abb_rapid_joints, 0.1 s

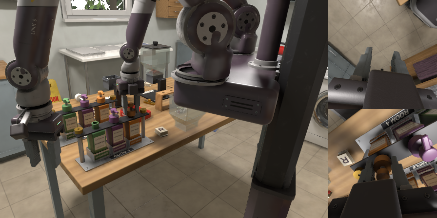R joints -32 37 39 86 1 19 -110, 382 13 150, 0 0 -100, 63 78 0, 36. L joints 35 33 39 90 1 18 -101, 364 399 164, 1 0 -100, -91 -41 -1, 41. Torso joints 883. Base. Camera -103 690 521, 41 -82 -40, -88 -46 3
T_ROB_R: MoveAbsJ [-31.8,36.9,38.7,85.7,0.9,18.5,-109.9], vmax, fine, tool0;
T_ROB_R: g_MoveTo 35.5;
T_ROB_L: MoveAbsJ [34.7,33.2,38.9,89.8,0.8,17.6,-101.2], vmax, fine, tool0;
T_ROB_L: g_MoveTo 41.1;
Set_torso [883.4];
Set_base [0.0,0.0,0.0];

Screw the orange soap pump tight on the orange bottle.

T_ROB_R: MoveAbsJ [-31.7,37.0,38.7,85.9,0.7,18.3,-79.9], vmax, fine, tool0;
T_ROB_R: g_MoveTo 30.3;
Set_base [-0.1,-0.2,0.0];
